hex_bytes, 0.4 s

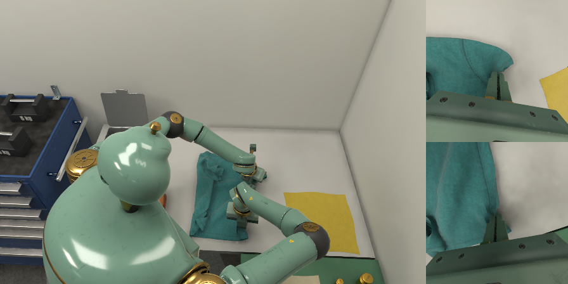R 102 1108 599, 6 100 4, 98 -5 -20, 2. L 162 1093 808, 29 89 35, 85 -6 -53, 3. Base. Camera 1131, -1 74 68, 100 1 0

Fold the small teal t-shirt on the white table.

7EE7667306E38267C6FB88346D564F7747D1672FFF800800800
